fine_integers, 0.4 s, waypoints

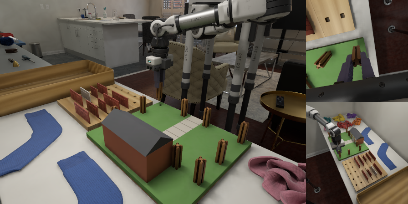R 550 -14 117, 0 -1 -100, -100 9 0, 17. Base. Camera 1141 483 406, -67 -60 -43, -67 74 0
54960,-1423,11668,21203,-23125,67,1712,0,0,0

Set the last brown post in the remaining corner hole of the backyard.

55010,-584,10574,21292,-23175,-36,8,-29,-30,-1
